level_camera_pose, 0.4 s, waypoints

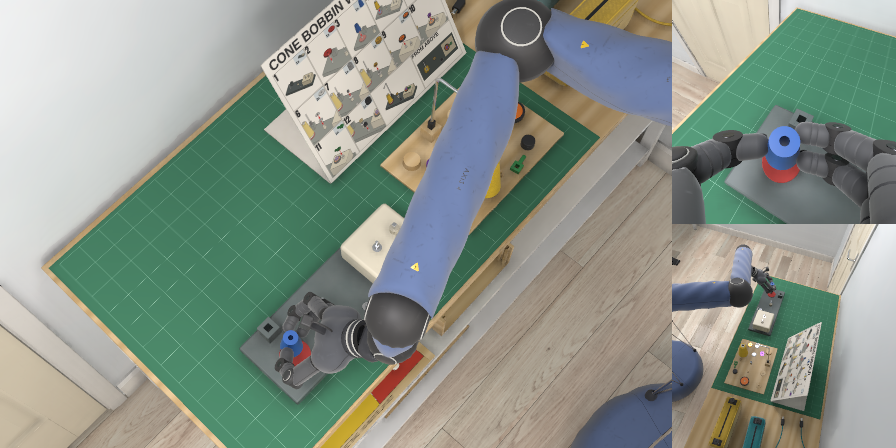R -163 1415 451, -67 71 22, 31 1 95, 24, tips 0 -25 158, 15 19 160, -15 23 160. Base. Camera 2366, -5 90 43, 100 6 0
R459854363433571522531501595024t500500500i500500500m500500500 B500500500

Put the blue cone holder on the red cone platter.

R459855363434571522531500595009t500507497i500496498m500492496
